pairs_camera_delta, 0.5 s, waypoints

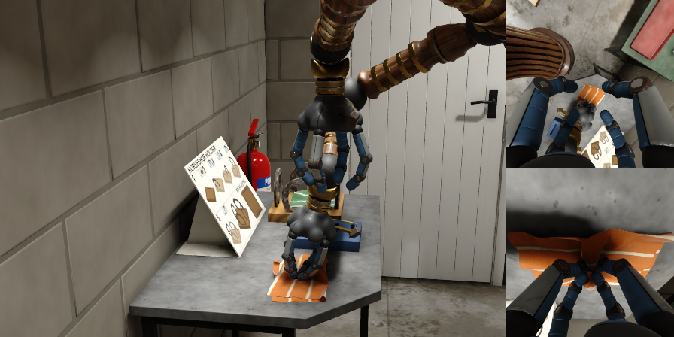R 120 268 1549, -23 93 28, -78 0 -63, 10, tips 0 -13 179, 17 4 179, 0 17 180, -19 0 179. L 163 24 1252, 3 97 23, -48 21 -85, 69, tips 0 45 179, 45 0 179, 0 -44 179, -45 0 178. Base. Camera 682, -3 -97 -26

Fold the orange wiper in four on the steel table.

R: position x=+2 y=+4 z=+0 grip=-10 thumb thumb_x=+0 thumb_y=+1 thumb_z=-1 index index_x=-6 index_y=-4 index_z=-1 middle middle_x=+0 middle_y=-9 middle_z=-1 ring ring_x=+12 ring_y=+0 ring_z=-1 | L: position x=+0 y=+0 z=+0 grip=+1 thumb thumb_x=+0 thumb_y=+0 thumb_z=+0 index index_x=+0 index_y=+0 index_z=+0 middle middle_x=+0 middle_y=+0 middle_z=+0 ring ring_x=+0 ring_y=+0 ring_z=+0 | base forward=+0 left=+0 turn_left=+0.0
